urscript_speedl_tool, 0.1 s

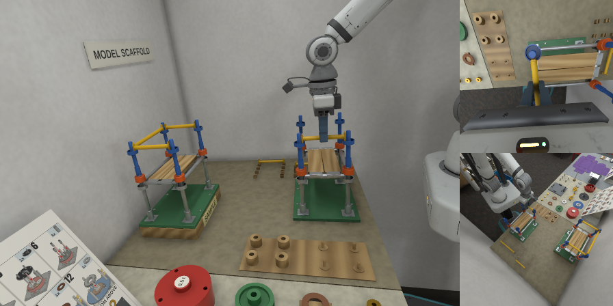R 224 259 722, 0 100 0, 24 0 97, 11. Base. Camera 1317, -5 35 94, 99 14 0

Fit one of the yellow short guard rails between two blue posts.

speedl(in_tool([0.000, 0.000, 0.000, 0.00, 0.00, 0.00]), a=5)
rq_move(255)
set_base([0.000, 0.000, 0.00])
